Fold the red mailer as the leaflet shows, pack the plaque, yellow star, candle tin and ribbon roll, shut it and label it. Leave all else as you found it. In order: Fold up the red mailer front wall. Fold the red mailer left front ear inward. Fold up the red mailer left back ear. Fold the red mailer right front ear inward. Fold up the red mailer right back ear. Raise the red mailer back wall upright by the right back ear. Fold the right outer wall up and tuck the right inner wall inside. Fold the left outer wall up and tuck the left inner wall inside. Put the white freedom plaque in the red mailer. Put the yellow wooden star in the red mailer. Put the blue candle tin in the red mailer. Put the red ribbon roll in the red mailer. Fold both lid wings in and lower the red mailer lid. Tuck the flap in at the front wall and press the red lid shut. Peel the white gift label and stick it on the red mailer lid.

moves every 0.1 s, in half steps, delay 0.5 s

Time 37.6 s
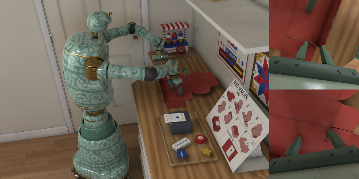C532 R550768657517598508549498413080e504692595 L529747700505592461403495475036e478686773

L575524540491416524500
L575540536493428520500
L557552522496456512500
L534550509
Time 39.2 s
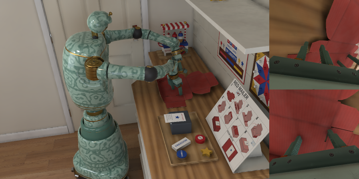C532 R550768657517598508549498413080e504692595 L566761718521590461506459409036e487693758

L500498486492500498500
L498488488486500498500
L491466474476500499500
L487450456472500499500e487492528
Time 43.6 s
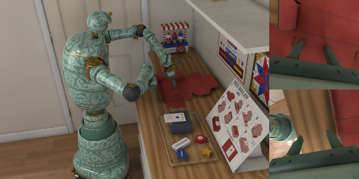C532 R499753635498593537600500506070e479691546 L549766685527596502507500400063e495679733

R541500581500502498460e550498570
R521500579500502498460
R510500566500500500465
R507500542
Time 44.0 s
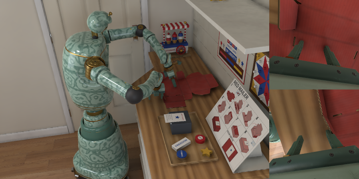C532 R514762634497593537600500507070e483697551 L549766685527596502507500400063e495679733

R505500522
R507498516
R510494512504498498534
R516466497
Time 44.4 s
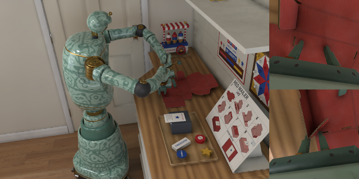C532 R523762648498593537600500506025e493697564 L549766685527596502507500400062e495679733

R523434475504502500500
R539430453504522508500
R560438448506548514495
R575464456507570522500
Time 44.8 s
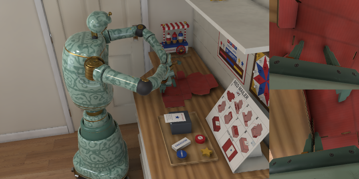C532 R524762652497593536600501506006e495697568 L549766685527596502507500400061e495679734

R579492464507584528500
R579506467507590530500
R579508467507590530500e508486514
R579508467507590530500
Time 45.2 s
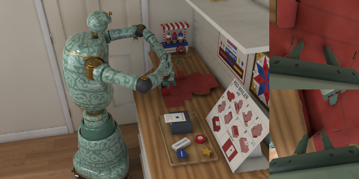C532 R529752648498593538600502500040e494691565 L549766685527596502508500400062e495679733

R579510467507590530500 L494526498500502502500
R581526469507582526500
R579542473507570522500
R560552484502544514500
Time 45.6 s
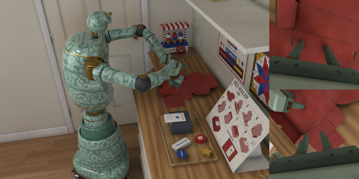C532 R545747639505591541581520445035e494688564 L549766685527596502508500400062e495679733

R536550495
R516532501
R506514502500500498500
hold
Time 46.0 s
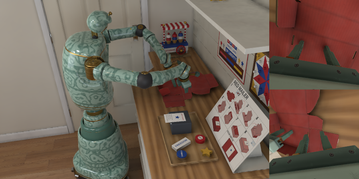C532 R561750633513591539526535410035e497687570 L549766685528596502508500400062e495679733

hold
hold
hold
R504516506
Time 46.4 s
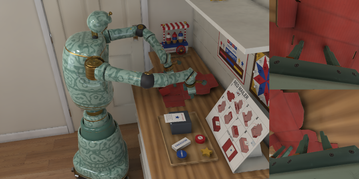C532 R570759631514591538506537407035e500693578 L549766685528596502508500400062e495679733

R504530514502502500500
R505536520
R503534520502502500500
R503522520
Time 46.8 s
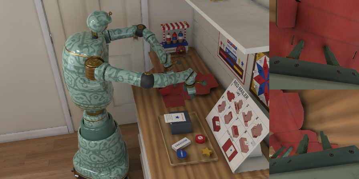C532 R570759631515591538506537407035e499693577 L549766685528596502508500400062e495679733

R501508518
R501504520
R501502516
R500496510506500502500e502494498
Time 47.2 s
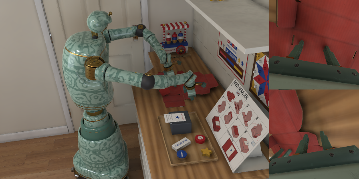C532 R571765634515591539505538408035e500696580 L549766685528596502508500400062e495679733

R496486510516500501500
R491466522532500501500
R485448540544500501500
R484448567538498501500
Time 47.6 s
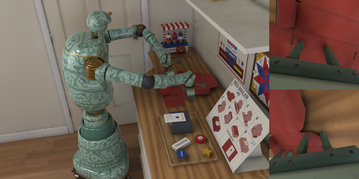C532 R570766637516591538504538408035e500697583 L549766685528596502508500400062e495679733

R487462578524498501500
R495488584512500502500
R500516578
R504538560
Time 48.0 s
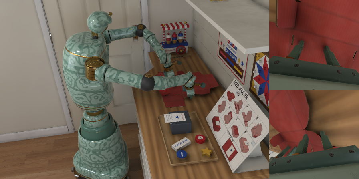C532 R569761639516584551504552414036e499697579 L549766685528596502508500400062e495679734

R509544538496498496480
R530516505473482477500e512482548
R549480478449460456478
R547472468440442450500
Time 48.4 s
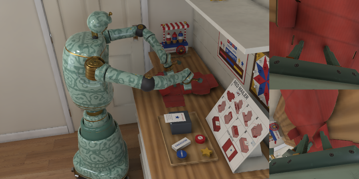C532 R567756656515576564504564423035e500699580 L549766685528596502508500400062e495679734

R531488469441430458500
R517502469443422468500
R507508474445418474500
R503510474447418478500
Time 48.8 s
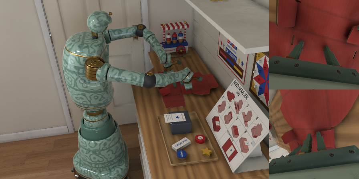C532 R571760661518581555518552417002e502701591 L549766685528596502508500400062e495679734

R505510474447416478500
R507510474447416478500e501490518
R507508478451422480500e502488506
R506506486470452487500
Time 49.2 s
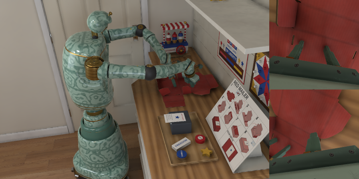C532 R576758655521593529571506430000e504694602 L549766685528596502508500400062e495679733

R504502494488482496500
R502502498498498500500
hold
hold
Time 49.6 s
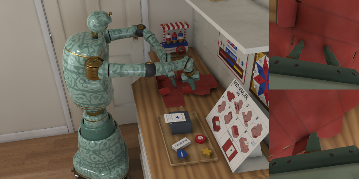C532 R577759649525597506596476488000e504693608 L549766685528596502508500400062e495679733

hold
hold
hold
hold
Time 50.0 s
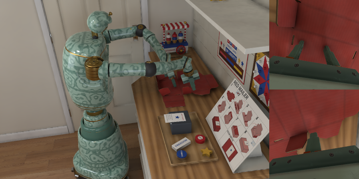C532 R578759648528596501596472505000e504692608 L549766685528596502508500400062e495679733

R502504500
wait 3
R484494503500498496500
R466488503500498492500 L494526500
R458480497502500488500
R458476499502500488500
R452482500500498488500
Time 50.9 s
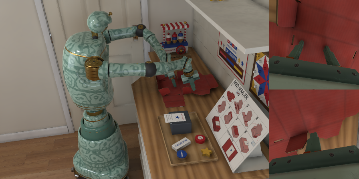C532 R578760648528596501596472504000e504692608 L549766685528596502508500400062e495679733

R448490500500500488500
R446498498502500488500e493474460 L496526500
R446508498502500488500
R448516498502500490500
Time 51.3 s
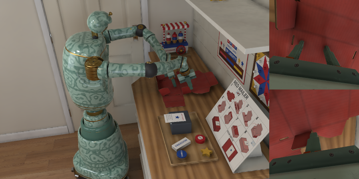C532 R572756648534594502594466505000e504687598 L549766685528596502507500400062e495679734

R456522497502500492500 L494518502500500502488
R474522499 L488478512500502498500
L481432527502502490490
L465402537501502472500e472418567
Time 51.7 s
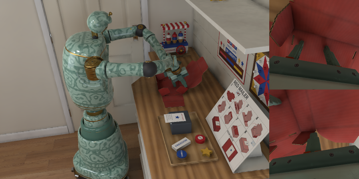C532 R563751648546589502589454505000e503680587 L549766685527596502507500400062e495679734

L443414544503502458500e463428581
L440458564504500448500e465482591
L450502576504500446491e469552603
L472542553501500462500e482594577
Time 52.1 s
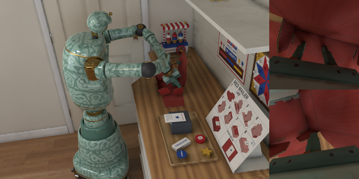C532 R554752648553585503585447504000e502679583 L547765686528596502506500400050e495677735

L493568522499500482497e495596534
L516568503e504568502
L532554501e508538488
L544532503e508518486
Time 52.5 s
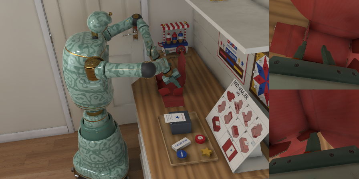C532 R554752648553585503585447504000e502679583 L537749696554584504505501400045e488665752

L552514502500500500493e508506486
L550510502e506504490
L544512503e506506488
L528508503
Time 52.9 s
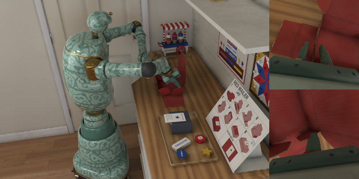C532 R554752648553585503585447504000e502679583 L535760703568573504505500400033e486682761

hold
L504506502
hold
R504512498498500500500
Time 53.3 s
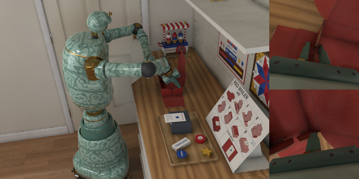C532 R554752648553585503585447504000e502679583 L545764703568573504505500400026e488684758

R502514498498500496500
R498516498500500492500 L502504502500500500474
hold
hold
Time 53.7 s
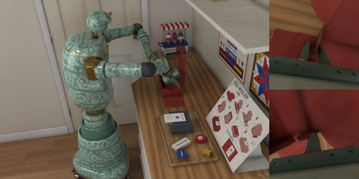C532 R554752648552585503585447504000e501679583 L548764703568573504505500400026e488684757

hold
hold
hold
R502510496500502504500
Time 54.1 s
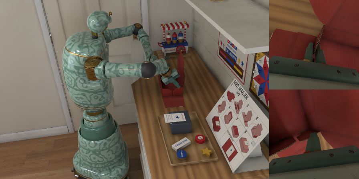C532 R553752648556582503582443504000e501679582 L548764703568574503505500400006e488684757

R500486490504516508500
R499464478510534512500
R497470464520556515500
R494492452529574521500 L500506502
R494506446531580523500e493492482
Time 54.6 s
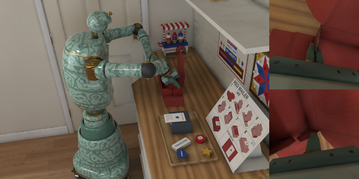C532 R553753648557582504582443504000e501679582 L548764702567574502504499400003e488684757

R496508446531582523500e491494476 L500506500500500498500
R494508448531582523500e491496476
R494508448533582525500e489498470
R494510446533582525500
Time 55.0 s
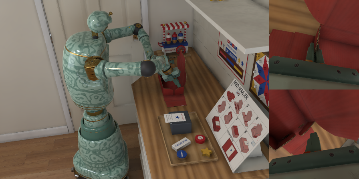C532 R552748642549587497583452472000e501676580 L548764703567574504505500400003e488684757

R494518442531576523500
R498536428523560517500
R499552420514540512500
R502552430508522506500
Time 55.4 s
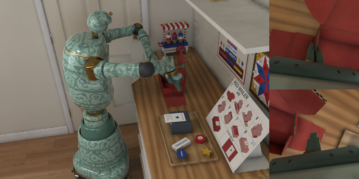C532 R551749630530595494555477419000e499675576 L548764703568574504505500400003e488684757

R501540454
R501522476
hold
hold
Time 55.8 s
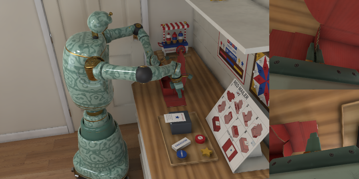C532 R550755616515599502509500400000e495677567 L548764703568574503505500400003e488684757

hold
hold
hold
R498498502
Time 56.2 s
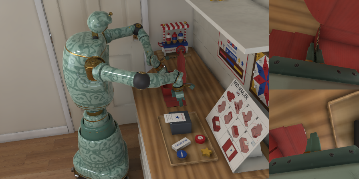C532 R550762608514599503503503400000e492682561 L548764703568574504505500400003e488684757

hold
R500498500
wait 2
R506522512500498500500
R511540522500494500500
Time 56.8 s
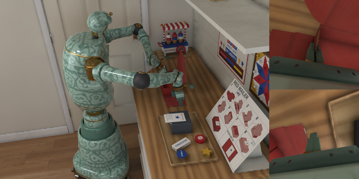C532 R550762608514599503504503400000e492682561 L548764703568574504505500400003e488684757

R509538522
R502524514
R498512514
R499508522
R497506528
R497506528
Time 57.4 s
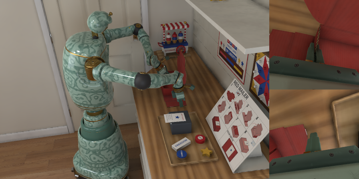C532 R551766610514599504506503400000e494685563 L548764703568574504505500400003e488684757

R497506522
L500506498
hold
hold
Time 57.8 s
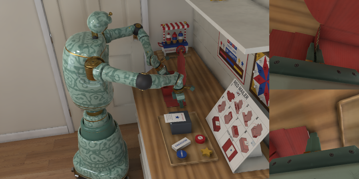C532 R552769612514599502506502400000e495686566 L548764703568573503505500400003e488685757

R499502516
R499498516
R498490514
R496484514e500488500
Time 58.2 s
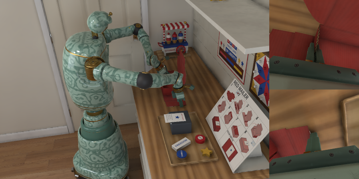C532 R551769614514599502506501400000e496686567 L548764704568573504506500400003e488684757

R496476514e500484500
R497474516e500482502
R499472520e502484504
R499474522
R497476524
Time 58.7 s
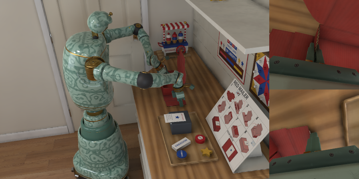C532 R552767615514599502506501400000e496686567 L549764704568573505506500400003e488684758

R497480526
R497482526
R497488524
R497496516
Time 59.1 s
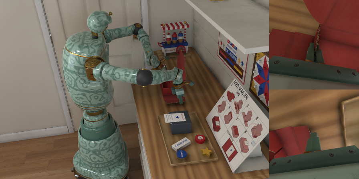C532 R551762616514599502506501400000e496682567 L549764704568573505506500400003e488684757

hold
hold
R498498504
R498494498504500502500
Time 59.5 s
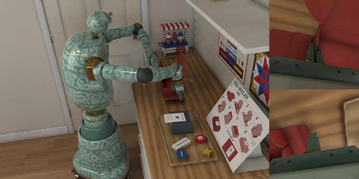C532 R551757620514599502506502400000e496679568 L549764704568573505506500400003e488684757

R501504472520500503500
R504522448538500503500
R504548450548500502500
R503562474550500500500
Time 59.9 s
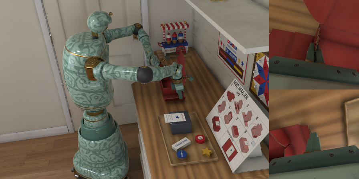C532 R551756620515599503506502400000e496679569 L549764704568573505506500400003e488684757

R500542512552500500500
R499508540554502500500
R500480550546504495500
R496466556538506491512
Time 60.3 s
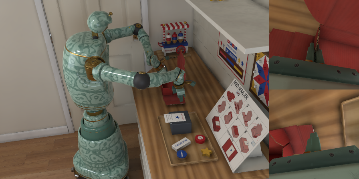C532 R551759614512597521506520402000e492683561 L549764703568573504505500400003e488684757

R495460544524508489500
R497456526514510490536
R498470512508508492500e490484486
R500488504504502496530
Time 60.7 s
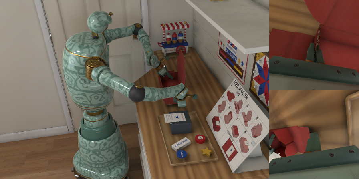C532 R551766616512583555505555417000e485697553 L549764704568573504505500400003e488684757

R500494500502500498500
R498496506502502500500
R497486530504502498500
R496476558506502496500
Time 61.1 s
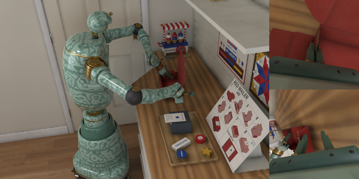C532 R551758625522572566505567426046e481698549 L549764703568573503505499400003e488684757

R496480568506502498500
R494488566504502498500
R494494562
R494498560498500500489
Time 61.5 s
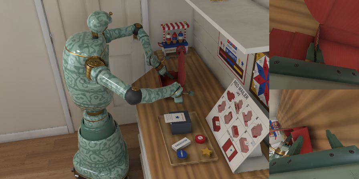C532 R551757625524570567504568427070e481697548 L549764703568573503505499400003e488685758

R496500556
R496502552492500500492
R493508542474502495500e538448547
R493512532458504487500
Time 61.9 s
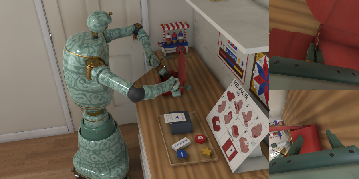C532 R550752639527567569504571430071e484696552 L549764703568573504505500400003e488684757

R495516520445508482500
R498524508439510478493
R500530500439512472500
R502536494443510470494
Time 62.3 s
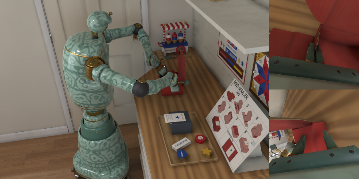C532 R549752650528570566504567426051e490693559 L549764703568573503505500400003e488684757

R502538490455508469500
R502538490467504473495
R502530492479502481500
R502520494488502488488
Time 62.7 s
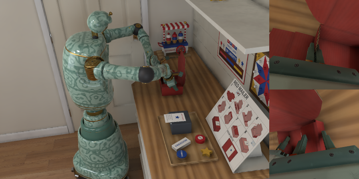C532 R549756653543584533507533406045e498680572 L549764703568573503505500400003e488684757

R500508494
R500504490498500500490
R500502488498500502490
R500502486498500500490
